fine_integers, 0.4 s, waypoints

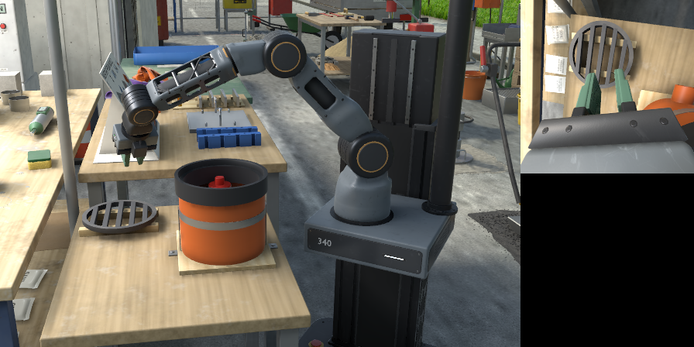R 312 -513 206, -34 -47 -82, -82 58 1, 23. Base. Camera 1423 443 668, -83 -45 -33, -47 88 0
31167,-51272,20577,11863,-22758,3625,2330,0,0,0

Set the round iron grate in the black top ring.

29188,-59023,10557,8126,-24152,2456,2330,0,0,1
